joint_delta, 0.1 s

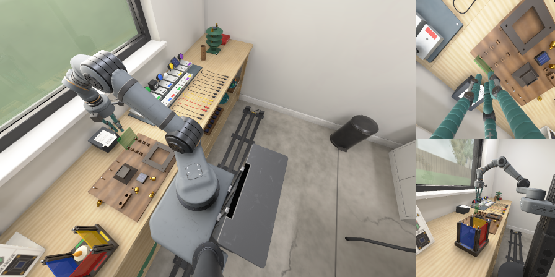R joints 48 -48 46 78 -18 66 -108, 607 -117 176, 0 0 -100, -100 0 0, 19. Torso joints 820. Base. Camera -31 107 839, 23 -48 -85, -90 -43 0

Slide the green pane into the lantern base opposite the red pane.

R502497509503505485505500 B500500500
